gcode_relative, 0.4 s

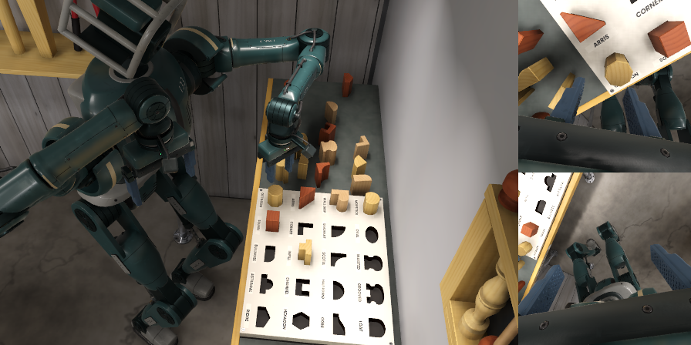R 290 -219 367, 0 0 -100, -35 -94 0, 110. L 365 122 122, 1 0 -100, -36 -93 -1, 50. Base. Camera 783 -690 1124, -34 58 -74, 86 51 1

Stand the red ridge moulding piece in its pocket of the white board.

T2 G91 G1 X-6.5 Y96.3 Z2.3 A0.0 B-0.1 C-7.2 S43.9
